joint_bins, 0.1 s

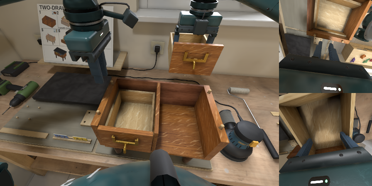R joints 103 18 -85 65 98 -103 48, 552 -103 317, 0 0 -100, 1 -100 0, 92. L joints 114 43 -88 115 114 -99 -16, 369 150 330, 0 0 -100, -100 0 0, 22. Torso joints 489. Base. Head 8 45. Camera 110 11 540, 70 10 -71, 14 -99 0

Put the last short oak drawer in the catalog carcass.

137 136 121 149 141 132 142 255 128 128 128 128 128 128 128 52 128 128 128 128 128 128
